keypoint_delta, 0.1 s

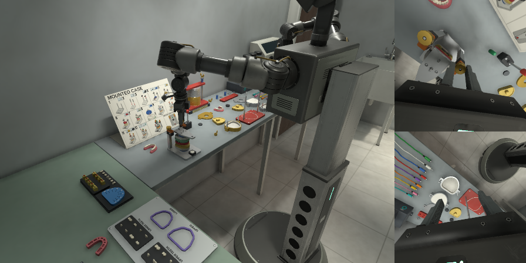R 529 505 1581, 0 100 0, 12 0 -99, 81. L -83 613 1183, 0 100 0, 22 0 98, 24. Base. Camera 755, 0 50 87, 100 0 0

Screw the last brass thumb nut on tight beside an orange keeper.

R499500500 L499500500504500471495500529 B500500500
